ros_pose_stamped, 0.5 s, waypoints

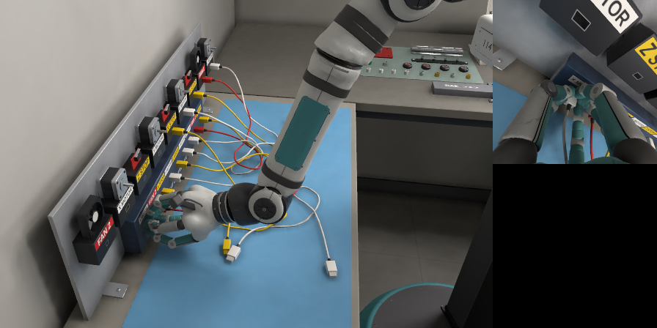R 819 13 59, 87 -32 -38, -43 -87 -25, 12, tips 0 -12 144, 9 -2 144, 6 10 145, -5 18 146, -14 -13 145. Camera 723 708 688, -10 -80 -59, -99 14 -1
pose: {position: {x: 0.8189, y: 0.0130, z: 0.0588}, orientation: {x: 0.790, y: -0.254, z: 0.558, w: 0.022}}
gripper: {position: 0.0122}
thumb: {thumb_x: 0.0000, thumb_y: -0.0115, thumb_z: 0.1441}
index: {index_x: 0.0088, index_y: -0.0021, index_z: 0.1440}
middle: {middle_x: 0.0057, middle_y: 0.0103, middle_z: 0.1451}
ring: {ring_x: -0.0052, ring_y: 0.0183, ring_z: 0.1463}
little: {little_x: -0.0139, little_y: -0.0128, little_z: 0.1454}

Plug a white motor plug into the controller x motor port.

pose: {position: {x: 0.7990, y: 0.0194, z: 0.0679}, orientation: {x: 0.792, y: -0.247, z: 0.558, w: 0.017}}
gripper: {position: 0.0287}
thumb: {thumb_x: 0.0000, thumb_y: -0.0210, thumb_z: 0.1456}
index: {index_x: 0.0195, index_y: -0.0066, index_z: 0.1462}
middle: {middle_x: 0.0120, middle_y: 0.0176, middle_z: 0.1461}
ring: {ring_x: -0.0152, ring_y: 0.0197, ring_z: 0.1463}
little: {little_x: -0.0225, little_y: -0.0087, little_z: 0.1470}
